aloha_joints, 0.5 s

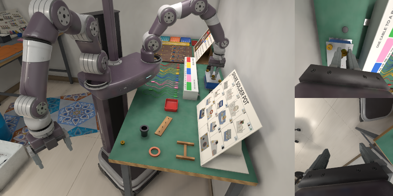R joints 60 13 38 96 0 33 -60, 239 -499 940, 0 0 -100, 0 100 0, 94. L joints 50 29 31 84 1 36 68, 327 509 908, 0 -1 -100, -87 -49 1, 20. Torso joints 722. Base. Camera 756 -555 1482, -57 58 -58, 71 70 0
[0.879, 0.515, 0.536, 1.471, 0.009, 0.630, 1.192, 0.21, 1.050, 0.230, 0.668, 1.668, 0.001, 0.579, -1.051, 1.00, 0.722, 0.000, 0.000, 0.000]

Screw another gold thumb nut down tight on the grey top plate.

[1.074, 0.799, 0.370, 1.132, 0.000, 0.845, 1.252, 0.00, 1.050, 0.230, 0.668, 1.668, -0.001, 0.577, -1.049, 1.00, 0.722, 0.000, 0.000, 0.000]
